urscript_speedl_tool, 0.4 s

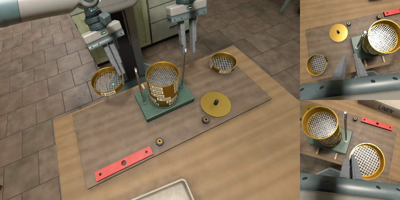R -162 454 422, 20 93 -32, -84 0 -54, 4. L 105 446 497, 10 93 -34, -94 -2 -33, 26. Base. Camera 644, -9 84 53, 99 10 0

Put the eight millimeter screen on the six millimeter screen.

speedl(in_tool([0.029, -0.199, -0.104, 0.14, 0.01, -0.35]), a=5) # right
rq_move(255) # right
speedl(in_tool([-0.019, -0.174, 0.142, 0.21, 0.03, -0.49]), a=5) # left
rq_move(203) # left
set_base([0.000, 0.000, 0.000])
